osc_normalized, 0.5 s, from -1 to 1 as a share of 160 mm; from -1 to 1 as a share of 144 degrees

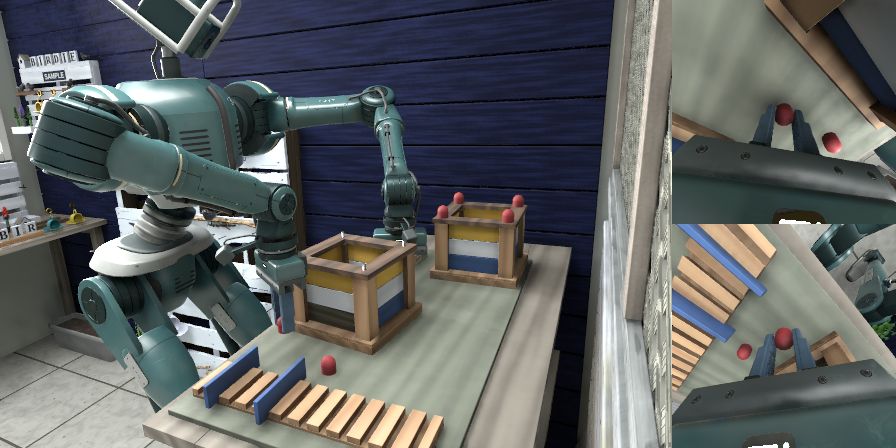R 366 -154 74, 1 0 -100, -83 56 -1, 24. L 453 169 30, -1 1 -100, -93 -36 0, 24. Base. Camera 820 -773 451, -47 84 -27, 88 47 -6

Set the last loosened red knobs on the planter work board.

[0.009, -0.045, -0.257, 0.001, 0.000, -0.104, 0.72, 0.000, 0.000, -0.017, 0.000, 0.000, 0.000, 0.72, 0.000, 0.000, 0.000]
